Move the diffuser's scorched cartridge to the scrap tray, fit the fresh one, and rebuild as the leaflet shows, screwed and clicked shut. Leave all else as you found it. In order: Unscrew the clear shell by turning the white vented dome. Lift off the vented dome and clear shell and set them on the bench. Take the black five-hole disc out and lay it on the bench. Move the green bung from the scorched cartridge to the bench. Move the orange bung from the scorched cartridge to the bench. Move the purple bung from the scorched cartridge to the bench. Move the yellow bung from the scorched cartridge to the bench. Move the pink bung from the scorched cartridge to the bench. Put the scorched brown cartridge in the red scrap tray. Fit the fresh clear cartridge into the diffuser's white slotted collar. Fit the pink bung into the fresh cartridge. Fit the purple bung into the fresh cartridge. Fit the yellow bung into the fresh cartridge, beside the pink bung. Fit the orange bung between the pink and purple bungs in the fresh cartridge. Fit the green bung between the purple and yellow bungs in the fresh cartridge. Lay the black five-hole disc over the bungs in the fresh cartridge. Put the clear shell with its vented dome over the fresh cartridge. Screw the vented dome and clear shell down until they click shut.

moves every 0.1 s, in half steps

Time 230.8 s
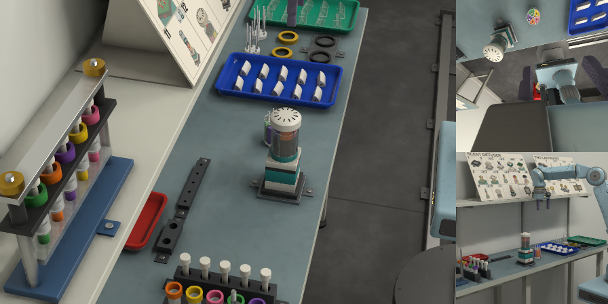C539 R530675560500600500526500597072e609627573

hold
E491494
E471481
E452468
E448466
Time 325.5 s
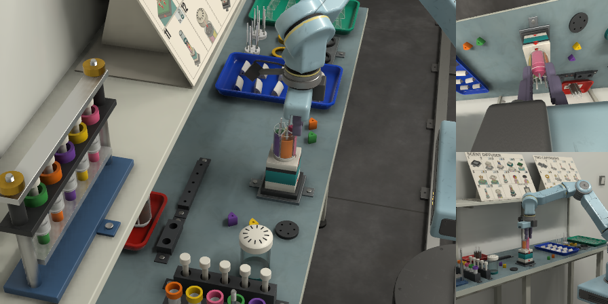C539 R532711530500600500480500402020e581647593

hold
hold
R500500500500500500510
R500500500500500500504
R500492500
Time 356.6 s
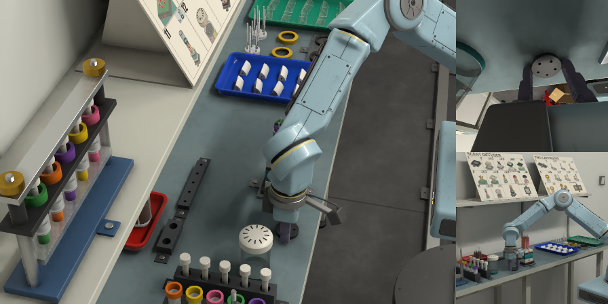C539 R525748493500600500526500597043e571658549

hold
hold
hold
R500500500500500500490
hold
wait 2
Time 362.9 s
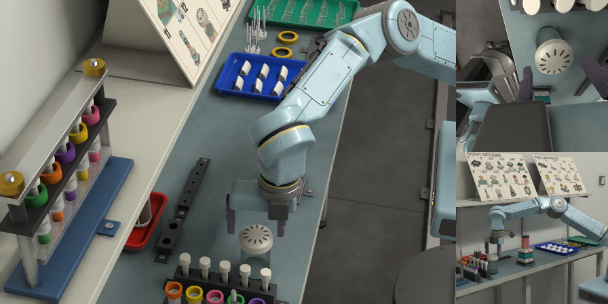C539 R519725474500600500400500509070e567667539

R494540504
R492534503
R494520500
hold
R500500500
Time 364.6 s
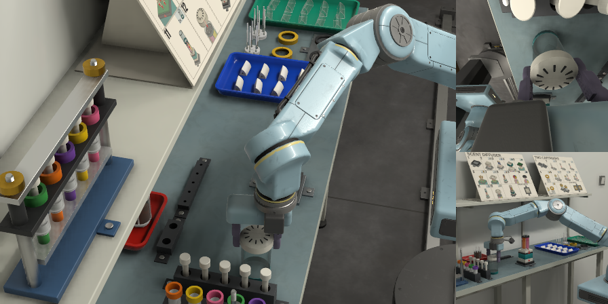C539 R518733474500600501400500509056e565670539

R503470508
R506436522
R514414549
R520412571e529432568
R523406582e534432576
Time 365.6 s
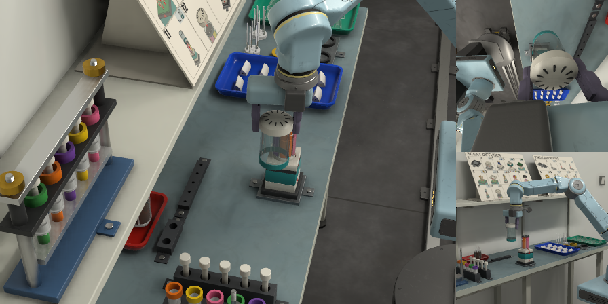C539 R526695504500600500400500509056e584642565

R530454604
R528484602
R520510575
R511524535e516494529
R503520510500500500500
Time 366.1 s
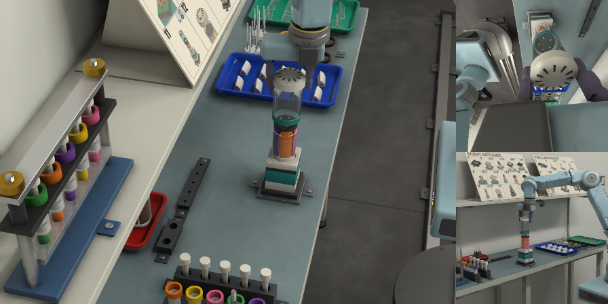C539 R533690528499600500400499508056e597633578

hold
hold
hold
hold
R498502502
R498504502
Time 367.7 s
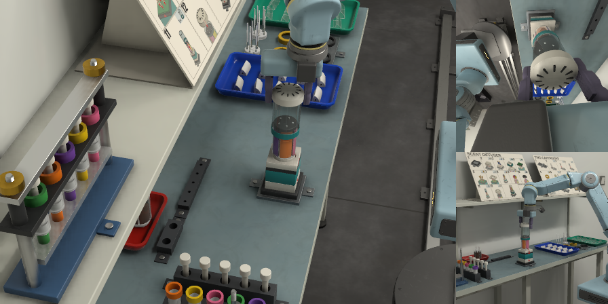C539 R533697529499600500400499508056e596634580

hold
hold
hold
hold
R500522500
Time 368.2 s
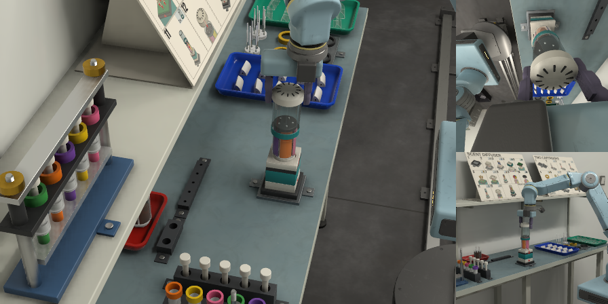C539 R533697529499600500400499508056e596634580

R500544500
R498554500
R500550500
R500540500
R500528498498504500500
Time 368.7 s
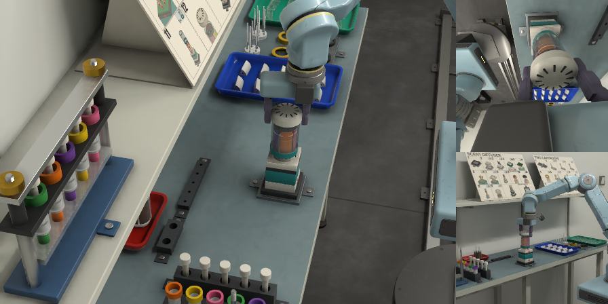C539 R533710529499600500400499508056e592636581

R500514494498518500500
R499508490500536500500
R497508484500564500500
R492508479500588498500
R486508477500602498500e490504471
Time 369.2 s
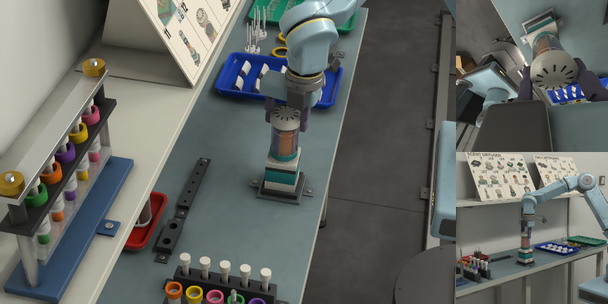C539 R532710526499600499414500552056e592636576

R482508479500604498500
R479508484500608498500
R475508488500610498500
R473508494498612498500
R472508500498612498500
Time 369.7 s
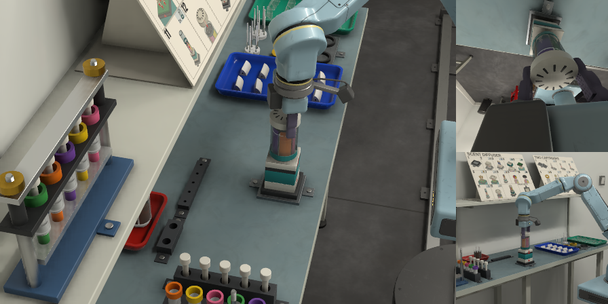C539 R527710522499600500487500599056e590637568

R472508506500612496500
R473508512498612496500e487510485
R475508516498612498500e491508491
R480510522500610498500
R484510525500614498500
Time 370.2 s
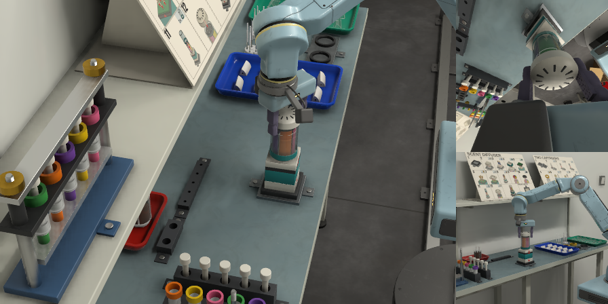C539 R520710524499600500584500554056e589638563

R490510529498614498500
R496510530498612498500
R502510530500612498500
R506510526500604498500
R510510521500592498500
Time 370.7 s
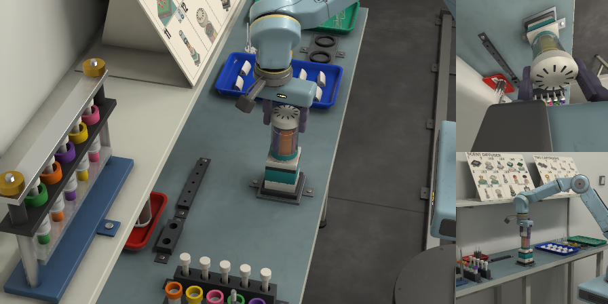C539 R519710531500600499590500456056e592637560

R511510515500568498500e510494501
R509510509500540500500
R504510506500518500500
R502510502500506498500
hold
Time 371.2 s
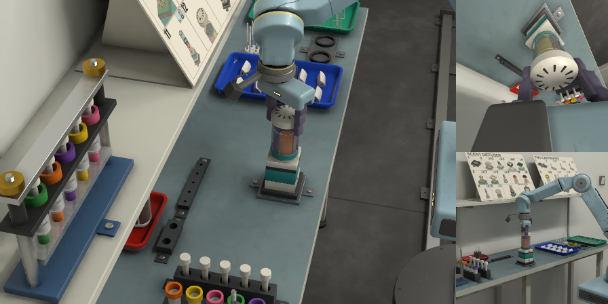C539 R521710534500600499569500428056e594636560

hold
R502510500500500500510
R502510500500500500507
hold
hold
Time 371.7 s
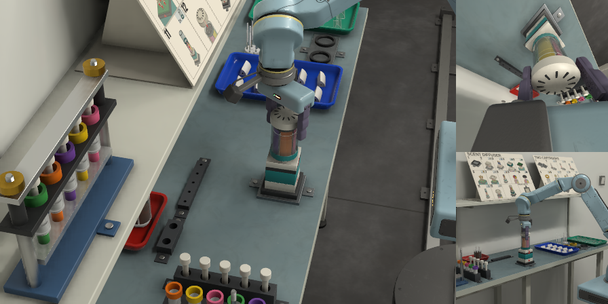C539 R521712534500600499569499427063e594636560

hold
R498498502
R494500504500496500500
R490502497500464500500
R487504483500420500500
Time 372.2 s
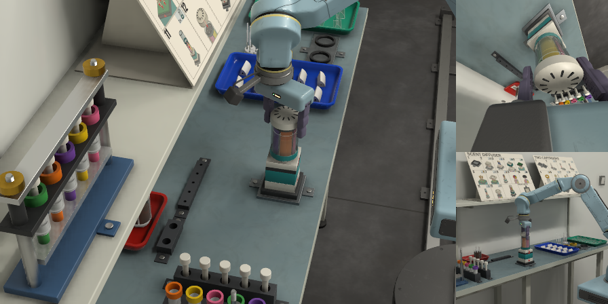C539 R520712534500600499576500435063e593636560

R488506473500394500500
R492506471500390502500
R498504470500388502500
R504504470500388502500
R512506469500386500500
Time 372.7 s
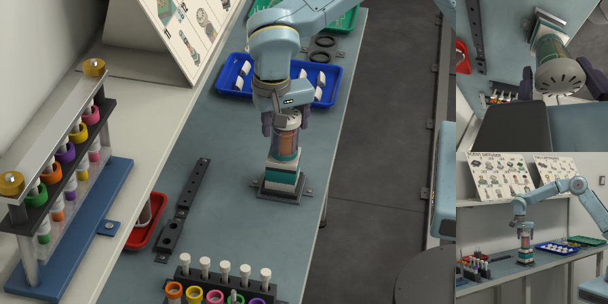C539 R519713525500600499591501542063e588639562

R518506473502386500500e491504515
R522504478500388502500
R527504484500388502500
R529504488500390500500
R530506494500390500500
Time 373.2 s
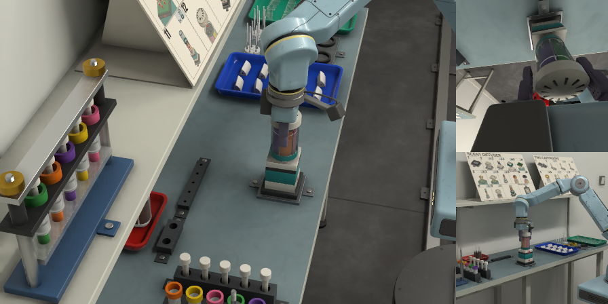C539 R525714520500600499509501600063e587639566

R532506501500388502500
R533504509500386502500e507494536
R527504514500390500500
R523506518500392500500
R520506523500392502500
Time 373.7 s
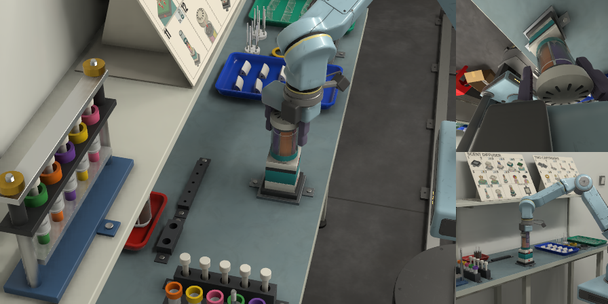C539 R533716524500600500418500558063e589638575

R514504527500394502500
R508504527500396500500
R504504528500396500500e491512545
R498504528500398500500
R492506529500398502500
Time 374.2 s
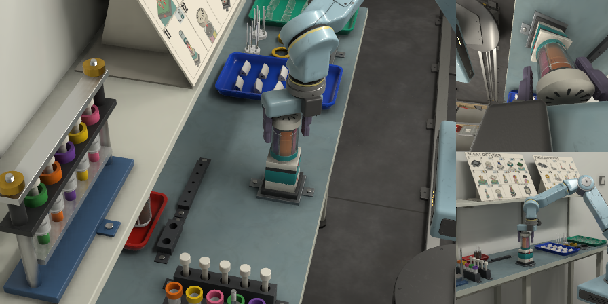C539 R534717531500600500406500465063e588640586

R486506523500400502500
R481506518500404500500
R481508510500422500500
R490514505498456500500
R496516502500486500485
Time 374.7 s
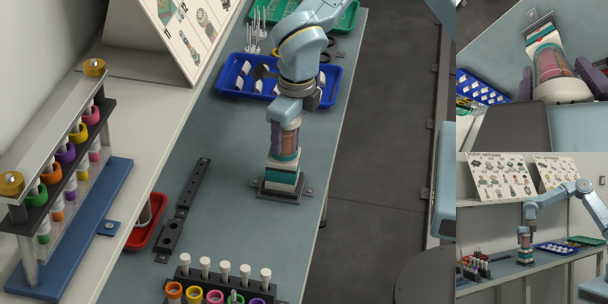C539 R530719534500600499447499415063e584644592

R500510500500500500500
hold
hold
hold
hold
R502510502502504498500
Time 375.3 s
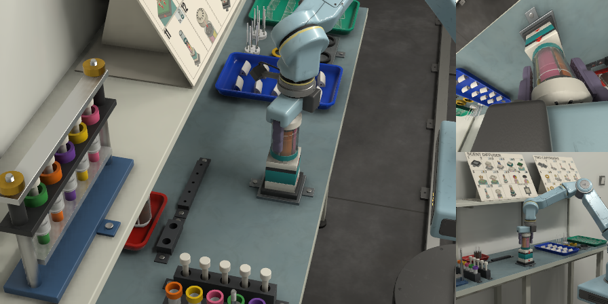C539 R530719534499600499448499415056e584644592

R504510500502516498500
R508510495502536498500e500500496
R513510491502564498500e505494486
R515512485500586496500e515480467
R515512481500598496500e522474450
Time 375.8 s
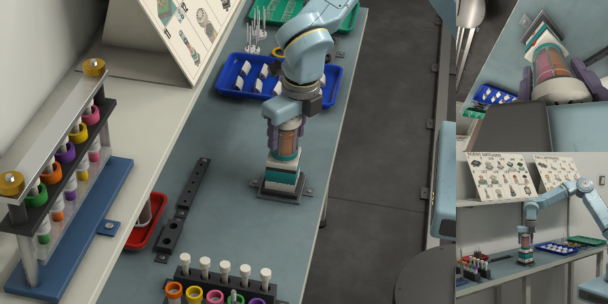C539 R532719532499600499417498445056e586642588

R512512479502602496500
R508512475502606496500
R504512476500608494500
R498512476498606494500
R494512476498608494500
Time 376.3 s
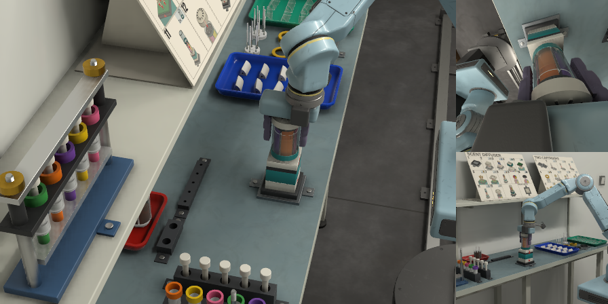C539 R532719526497600500407498536056e590638576

R490512477498610494500
R486512481498612494500e486508471
R483512483496612494500
R479512488496612494500
R477512492496614496500
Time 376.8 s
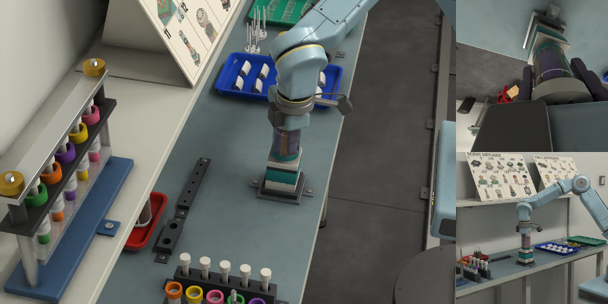C539 R528719522498600501471498596056e588638567

R476514498496612496500
R476514504494614498500
R479514508496614498500
R481514514496616498500
R485514517496614500500e499502490
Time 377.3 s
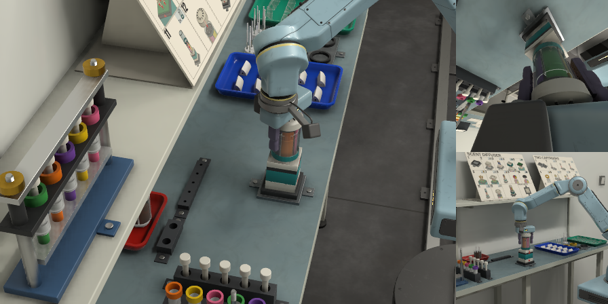C539 R521719524500600501575499567056e587640560

R490514521498614500500e501500492
R494514521498612500500e507498489
R500514522498614500500e511494487
R506514524500616500500e515492485
R512514521500614500500e519490484
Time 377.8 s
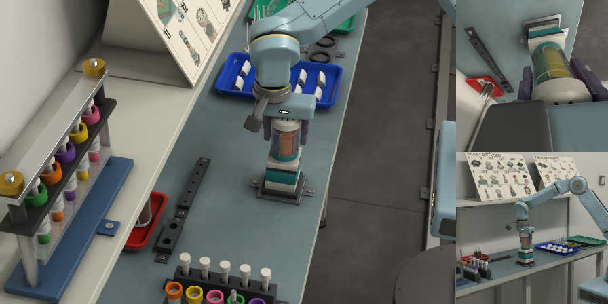C539 R520719531500600499595499469056e590638558

R516514519500610500500e521490484
R515514513502594500500e517492485
R513512507502570500500
R510512503502546500500
R508514501500532500500
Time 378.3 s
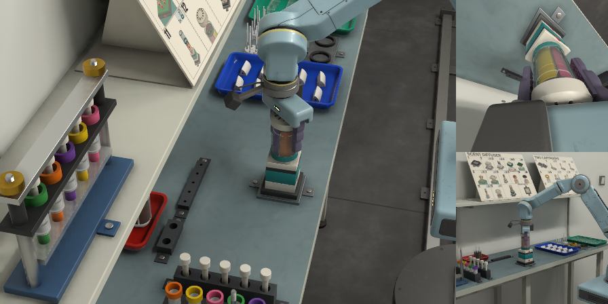C539 R523719535499600499550500413056e595636555

R504514500500518498500
R502512498502508498500
hold
hold
R500512498502502498510
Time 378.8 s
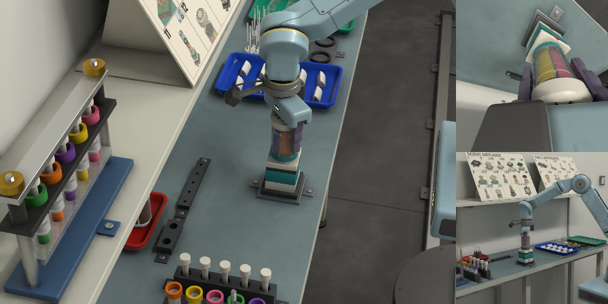C539 R523719535499600499543499410056e595636555

R500512498502502498507
hold
R500514498500500500500
R500512498
R498506500
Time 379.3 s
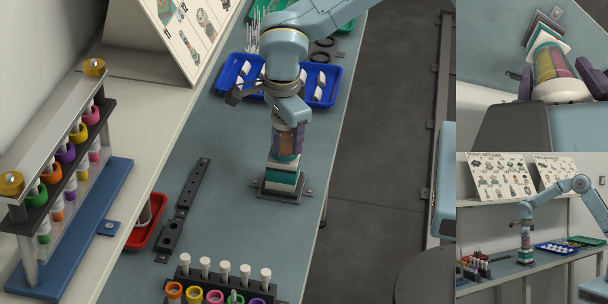C539 R523719535500600499543499410063e595636555

R496498502502498500500
R490496499502466500500
R481496489502424500500
R479498482500398500500
R482500475500392502500
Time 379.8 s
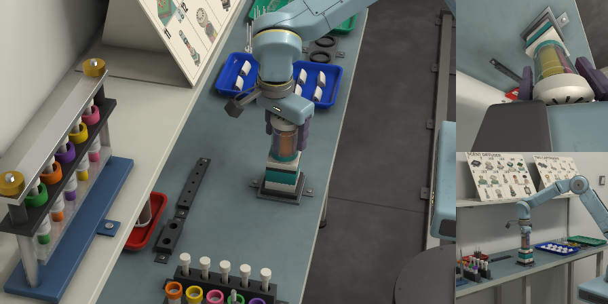C539 R520719533500600499580499440063e592638557

R488500473500390502500
R494500468500390500500
R500500470500392500500
R508500471500392502500
R512500473500392502500
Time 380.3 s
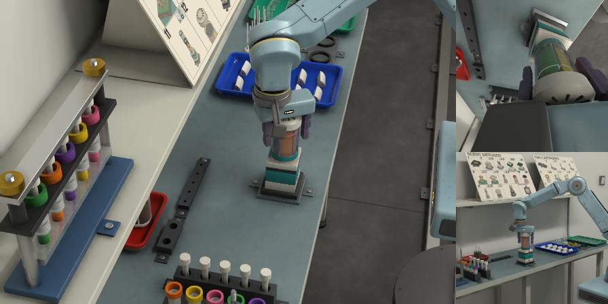C539 R519718525500600499593501538063e588640559

R518500475500390500500e493502519
R522500478500390500500
R525500486500392500500
R529498490500390502500
R530500496500392502500
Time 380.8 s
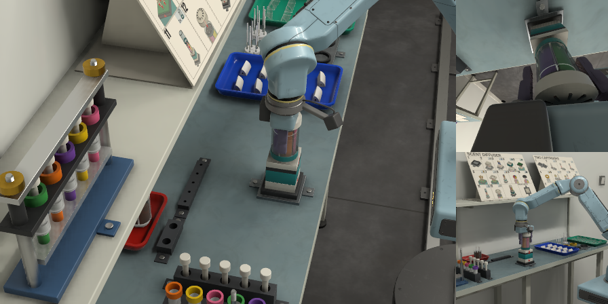C539 R525718520500600499516501599063e588639564

R530500502500390500500
R529498510500390500500
R527498516500392502500e507494538
R523500518500394502500
R518500523500396500500
